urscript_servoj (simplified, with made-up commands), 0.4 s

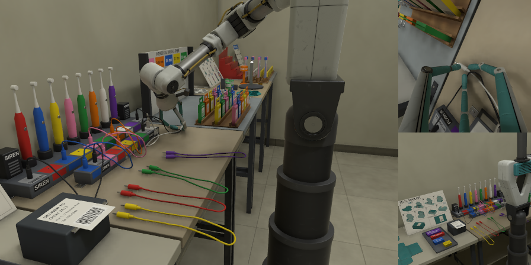R joints 68 58 -106 102 49 -93 -26, 476 -506 20, -8 -61 -79, 9 78 -62, 23, tips 0 -18 199, 15 9 200, -16 9 200. Torso joints 436. Base. Camera 45 644 391, 28 -91 -31, -96 -29 -1
servoj([1.1793, 1.0071, -1.8509, 1.7751, 0.8632, -1.6197, -0.4585])
rq_move(222)
set_thumb([0.000, -0.018, 0.199])
set_index([0.015, 0.009, 0.200])
set_middle([-0.016, 0.009, 0.200])
set_torso([0.436])
set_base([0.000, 0.000, 0.0000])

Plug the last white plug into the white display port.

servoj([1.1715, 1.0043, -1.8519, 1.7616, 0.8596, -1.6085, -0.4581])
rq_move(225)
set_thumb([0.000, -0.017, 0.199])
set_index([0.014, 0.008, 0.200])
set_middle([-0.013, 0.008, 0.200])
set_base([0.000, 0.000, -0.0003])
